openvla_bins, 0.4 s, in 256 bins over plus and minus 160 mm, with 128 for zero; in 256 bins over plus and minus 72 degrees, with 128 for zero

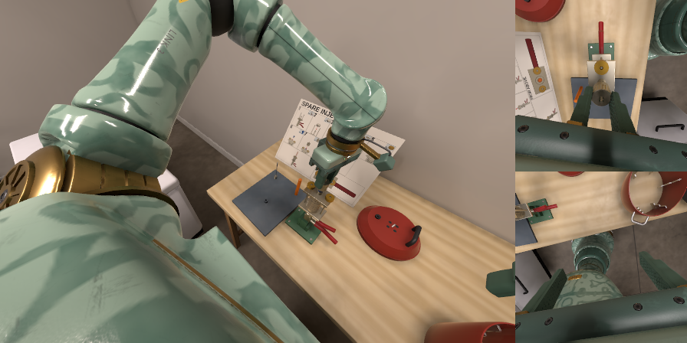R 278 138 135, 0 67 74, 70 53 -47, 110. L 176 25 454, 0 66 75, -86 38 -33, 26. Base. Camera 622, 0 -66 -75

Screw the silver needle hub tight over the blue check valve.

128 128 128 128 128 128 255 128 132 133 128 128 128 48 128 128 128
